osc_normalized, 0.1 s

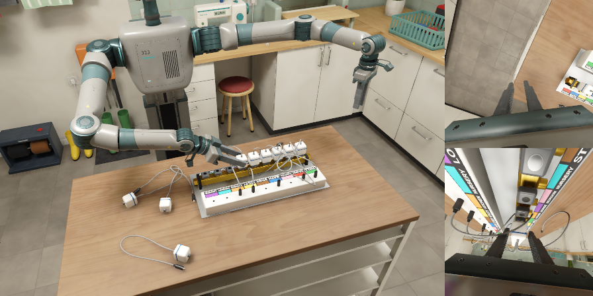R 545 225 102, 1 82 -57, -100 1 0, 53. L 482 784 209, 0 -1 -100, 53 -85 1, 28. Base. Camera 1502 -71 949, -77 18 -62, 27 96 -5

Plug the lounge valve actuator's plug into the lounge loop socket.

[0.002, -0.032, 0.022, 0.000, 0.000, 0.000, 0.17, 0.000, 0.000, 0.000, 0.000, 0.000, 0.000, 0.56, 0.000, 0.000, 0.000]
